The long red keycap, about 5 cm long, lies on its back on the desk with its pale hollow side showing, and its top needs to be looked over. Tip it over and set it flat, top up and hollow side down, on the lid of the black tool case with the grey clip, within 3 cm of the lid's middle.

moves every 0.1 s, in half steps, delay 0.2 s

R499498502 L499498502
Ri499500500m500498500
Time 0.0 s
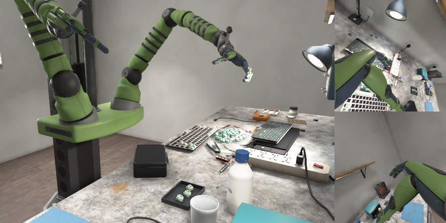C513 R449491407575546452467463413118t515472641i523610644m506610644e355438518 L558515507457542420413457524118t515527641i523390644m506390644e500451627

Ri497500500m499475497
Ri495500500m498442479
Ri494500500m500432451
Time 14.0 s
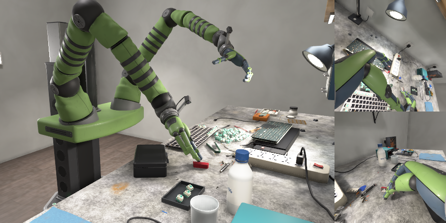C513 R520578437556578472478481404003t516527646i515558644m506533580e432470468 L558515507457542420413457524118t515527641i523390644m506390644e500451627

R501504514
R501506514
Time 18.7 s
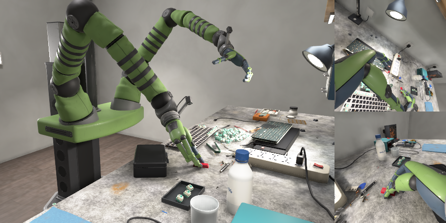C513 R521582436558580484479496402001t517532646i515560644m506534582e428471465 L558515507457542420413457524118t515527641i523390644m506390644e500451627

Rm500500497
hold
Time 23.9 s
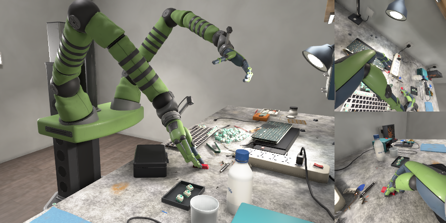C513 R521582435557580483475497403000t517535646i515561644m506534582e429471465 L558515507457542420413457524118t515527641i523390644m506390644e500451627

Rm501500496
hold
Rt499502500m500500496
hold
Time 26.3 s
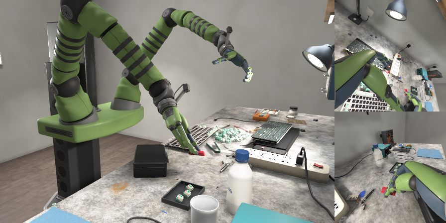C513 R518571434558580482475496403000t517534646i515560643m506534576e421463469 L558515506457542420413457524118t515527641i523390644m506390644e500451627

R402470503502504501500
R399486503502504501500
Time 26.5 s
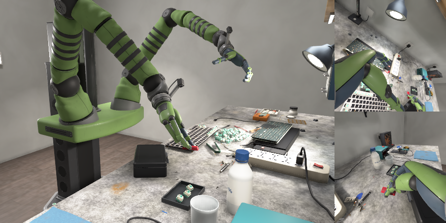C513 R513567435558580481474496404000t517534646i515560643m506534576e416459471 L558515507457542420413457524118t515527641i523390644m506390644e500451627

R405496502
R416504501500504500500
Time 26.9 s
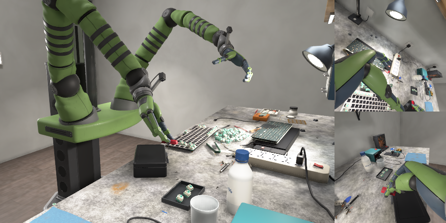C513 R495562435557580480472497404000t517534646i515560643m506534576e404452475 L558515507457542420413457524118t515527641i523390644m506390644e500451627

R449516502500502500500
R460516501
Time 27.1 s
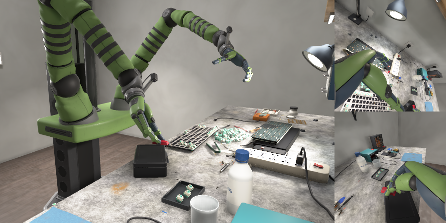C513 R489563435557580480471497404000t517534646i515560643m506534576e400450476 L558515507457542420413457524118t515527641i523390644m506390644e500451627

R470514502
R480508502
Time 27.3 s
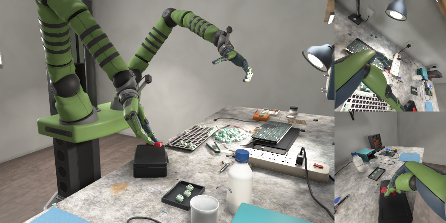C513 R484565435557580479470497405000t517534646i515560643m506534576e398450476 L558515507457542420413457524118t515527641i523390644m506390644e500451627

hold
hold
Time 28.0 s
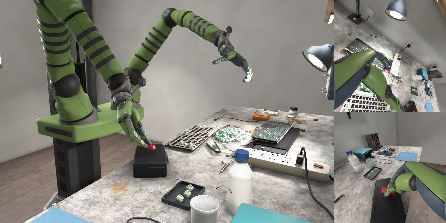C513 R480566435557580479470497405000t517534646i515560643m506534576e397450476 L558515506457542420413457524118t515527641i523390644m506390644e500451627

R510518500
R507514501
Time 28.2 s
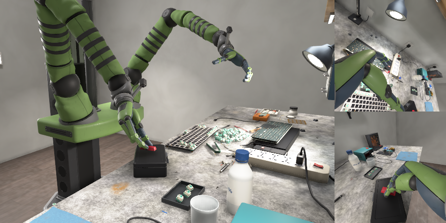C513 R481568435557580479470497405000t517534646i515560643m506534576e398450475 L558515507457542420413457524118t515527641i523390644m506390644e500451627

R506512499t500502500i500498500
Rt500501500i500499500m500500499
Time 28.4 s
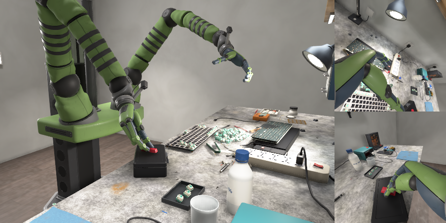C513 R482569435557580479470497405000t517534646i515560643m506534576e400451474 L558515506457542420413457524118t515527641i523390644m506390644e500451627

Rt500499500i500501500m500500499
Rt499498500m500500499
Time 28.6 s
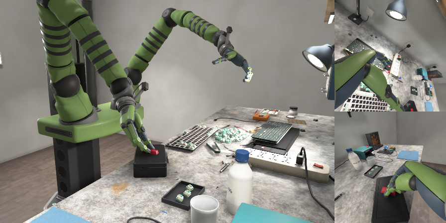C513 R483570435557580479470497405000t517534646i515560644m506533576e401452473 L558515506457542420413457524118t515527641i523390644m506390644e500451627

Rt499498500i500502499m500500499
Rt499497501i500503500m500500499
Rt499491501i500506500m500500501
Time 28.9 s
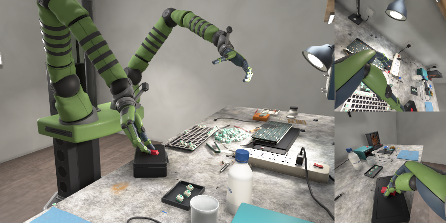C513 R483570434557580479470496405000t517533646i515561644m506533576e401453473 L558515507457542420413457524118t515527641i523390644m506390644e500451627

Rt498484500m500500502
R500500503t497483500i500502500m501500503
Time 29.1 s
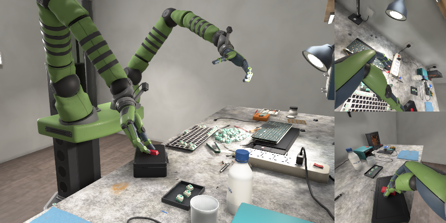C513 R483570434557580479470497405001t517532646i515563643m506533577e401453473 L558515507457542420413457524118t515527641i523390644m506390644e500451627

Rt496486499i500498500
Rt496490499i500496500m500501502
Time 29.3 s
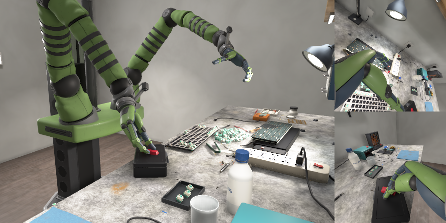C513 R483570434557580479470497405011t517524647i515567644m506533578e401453473 L558515506457542420413457524118t515527641i523390644m506390644e500451627

Rt496493499i500496500
hold
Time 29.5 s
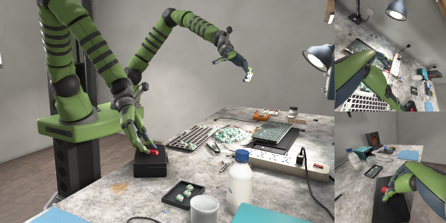C513 R483570434557580479470497405016t517518647i515565644m506532579e401452473 L558515506457542420413457524118t515527641i523390644m506390644e500451627

Rt496496499
Rt496497499
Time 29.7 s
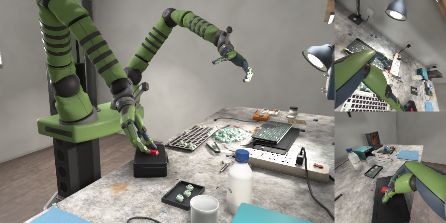C513 R483570434557580479470497405016t516516647i515563644m506532580e401453473 L558515506457542420413457524118t515527641i523390644m506390644e500451627

Rt496498499
Rt496499499m500501501
R497494503
R492480504500500503500t496499499
R483462499t496499498
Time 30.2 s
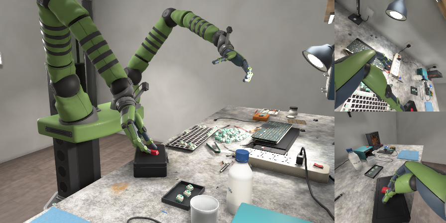C513 R483570435557580479470497405015t516517647i515562644m506533580e401452473 L558515507457542420413457524118t515527641i523390644m506390644e500451627

R470444489t498500499m500501501
R461434476t501500499m500501502
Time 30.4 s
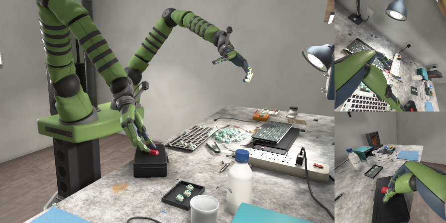C513 R483570435557580479470497405015t515518647i515562644m506533580e401452474 L558516506457542420413457524118t515527641i523390644m506390644e500451627

R451430462
R450434457
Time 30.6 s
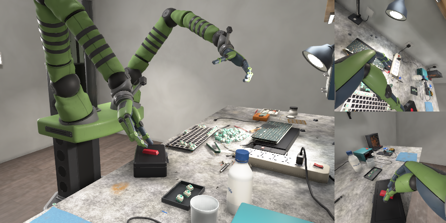C513 R480564434556580479470497405012t514521646i515562644m506533581e397449476 L558515506457542420413457524118t515527641i523390644m506390644e500451627

R452440458
R459450464
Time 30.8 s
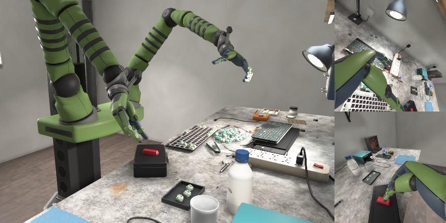C513 R476559430556580479470497405011t516522647i515562644m506534581e391447480 L558515507457542420413457524118t515527641i523390644m506390644e500451627

R464460471
R475470480
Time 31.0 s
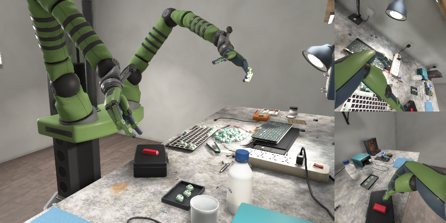C513 R472554427556580479470497405010t516523647i515562644m506534581e385444484 L558515507457542420413457524118t515527641i523390644m506390644e500451627

hold
hold
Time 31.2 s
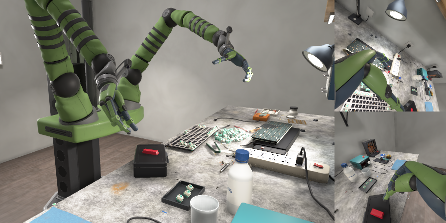C513 R469551424556580480470497405010t516523647i515562644m506534581e382443487 L558515507457542420413457524118t515527641i523390644m506390644e500451627

hold
hold
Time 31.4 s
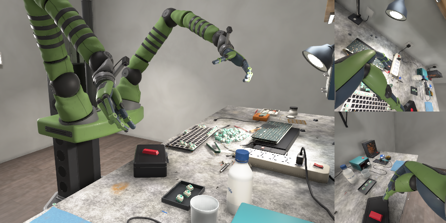C513 R468549423556580479470497405010t516523647i515562644m506534581e380442488 L558515506457542420413457524118t515527641i523390644m506390644e500451627

R499498502
hold
hold
hold
Rt500497498
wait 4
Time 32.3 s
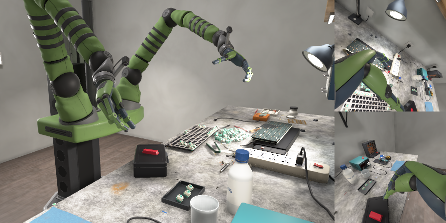C513 R468549423556580479470497405008t517525647i515562644m506534581e380442488 L558515506457542420413457524118t515527641i523390644m506390644e500451627

hold
hold
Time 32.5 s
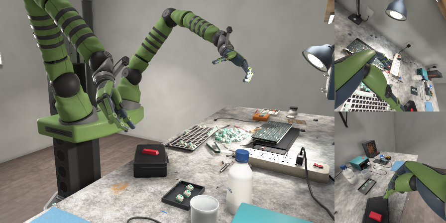C513 R468549423556580479470497405008t517526646i515562644m506534582e380442488 L558515506457542420413457524118t515527641i523390644m506390644e500451627

hold
Rt498494499
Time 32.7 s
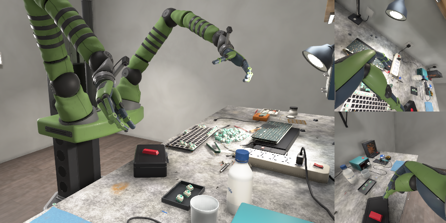C513 R468549423556580479470497405008t517526646i515562644m506534582e380442488 L558515506457542420413457524118t515527641i523390644m506390644e500451627

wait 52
Rm501500500
hold
hold
hold
hold
Rm500500501
hold
hold
hold
Rt499496498
Rm499500501
hold
hold
hold
hold
hold
hold
hold
hold
Rt499494499
hold
hold
Rt499496499m501500500
hold
hold
hold
hold
hold
hold
hold
hold
hold
Rt499496498
hold
hold
hold
Rm499500501
hold
hold
hold
hold
hold
hold
hold
Rt499494499
Rm501500500
hold
Rt499496499
hold
hold
hold
hold
hold
hold
hold
hold
hold
hold
Rt499496498
hold
hold
hold
hold
hold
hold
hold
hold
hold
Rm499500501
hold
hold
hold
hold
hold
Rm500500499
hold
Rt498494499
hold
hold
Rt499496499
done
